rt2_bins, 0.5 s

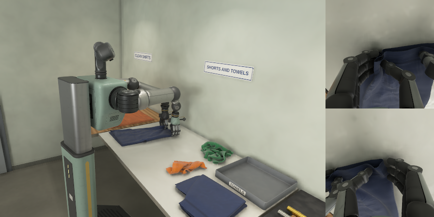R 657 -63 21, 2 6 -100, -38 -92 -6, 34, tips 0 -27 144, 23 25 146, 0 25 146, -23 25 147. L 682 64 18, -1 -6 -100, -39 -92 6, 6, tips 0 10 141, 23 -11 144, 0 -14 144, -23 -13 144. Base. Camera -564 -1098 722, 69 66 -30, 70 -71 5

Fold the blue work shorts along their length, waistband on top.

0 128 128 128 128 128 128 189 128 128 128 128 128 128 128 128 128 128 128 128 128 126 128 128 128 128 255 128 123 125 128 131 127 128 132 127 128 133 126 128 128 128
